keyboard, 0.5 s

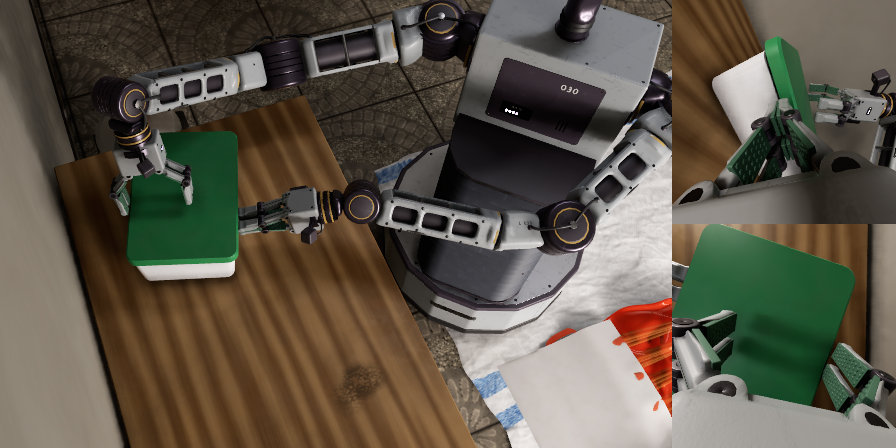R -280 1231 725, 18 92 -36, -98 13 -15, 112. L -110 1259 706, -97 21 -10, -21 -98 -2, 0. Camera 1362, 5 87 49, 100 -5 0

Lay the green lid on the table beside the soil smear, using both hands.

R> r50 w1 x1 L> r50 s1
